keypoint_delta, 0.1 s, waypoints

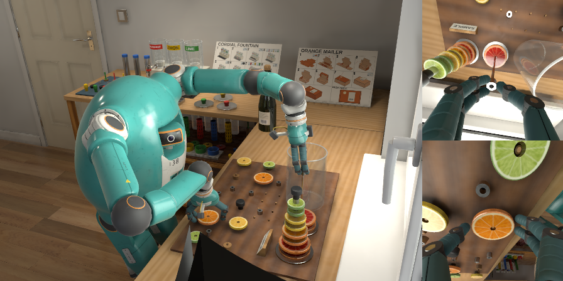R -59 844 1141, 4 93 35, -99 0 12, 77, tips 0 -48 145, 12 47 146, -12 46 146. L 240 652 1101, 15 98 -11, 30 6 95, 9, tips 0 14 146, 12 -12 147, -12 -12 147. Base. Camera 880, -3 44 90, 100 6 0

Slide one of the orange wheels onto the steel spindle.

R500500500493501500507501501t500502500i500495500m500495500 L500524500496499493501500510t500495498i500503499m500503499 B500500499
